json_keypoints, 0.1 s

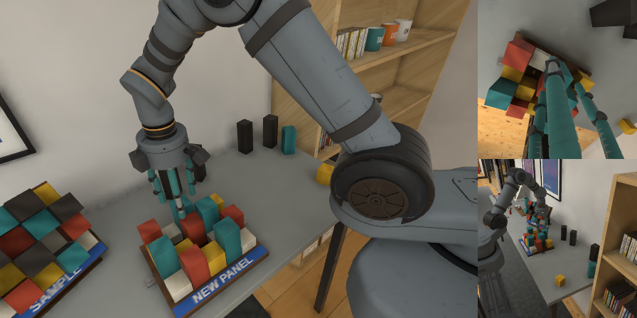R 543 249 127, 4 -1 -100, 94 -33 4, 72. Base. Camera 89 398 557, 65 -49 -57, -63 -77 -5
{"arm": {"points": [537.6, 250.5, 246.4, 499.5, 264.6, 124.5, 586.1, 234.4, 128.6]}, "base": [0.0, 0.0, 0.000]}

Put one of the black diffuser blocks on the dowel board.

{"arm": {"points": [543.9, 248.7, 271.4, 505.9, 262.7, 149.5, 592.6, 232.5, 153.6]}, "base": [-0.1, 0.0, 0.000]}
